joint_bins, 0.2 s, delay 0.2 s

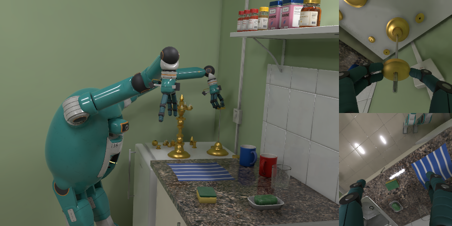R joints 133 5 95 70 74 114 39, 510 -321 367, 0 0 -100, 0 100 0, 126, tips 0 -75 146, 12 74 147, -12 74 147. L joints 120 89 -103 58 -62 78 71, 564 547 284, 37 -9 -92, 20 98 -2, 49, tips 0 35 134, 12 -31 131, -12 -31 131. Torso joints 463. Base. Camera 982 -1772 633, -30 94 -17, 95 31 4

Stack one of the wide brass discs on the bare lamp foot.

128 128 128 128 128 128 128 255 128 128 128 128 128 128 128 128 128 112 131 127 140 130 108 129 69 128 128 128 128 128 128 128 128 128 128 128 128 128
